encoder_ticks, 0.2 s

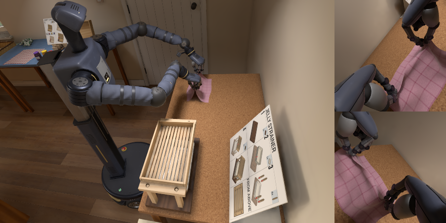R joints 69 1 -88 71 34 -71 74, 601 101 88, 1 0 -100, 100 9 1, 0, tips 16 41 123, 23 54 125, 7 54 125, -10 43 56, -22 42 51. L joints 83 45 -106 68 115 -34 -34, 654 267 88, 0 -1 -100, -74 68 -1, 0, tips 16 -33 124, 22 -41 122, 7 -44 124, -10 -43 56, -22 -42 51. Torso joints 733. Base. Camera 475 -957 917, -6 73 -68, 98 -7 -16
2837,2057,1042,2859,2435,1237,2886,0,16,41,123,23,54,125,7,54,125,-10,43,56,-22,42,51,2989,2559,837,2821,3359,1660,1662,0,16,-33,124,22,-41,122,7,-44,124,-10,-43,56,-22,-42,51,733,0,0,2048

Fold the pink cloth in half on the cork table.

2866,2065,1069,2836,2468,1240,2838,0,16,51,120,22,47,122,6,48,122,-11,42,56,-22,42,51,3007,2516,864,2751,3373,1604,1649,0,16,-43,120,22,-40,122,6,-40,122,-11,-44,55,-21,-41,51,733,0,0,2048
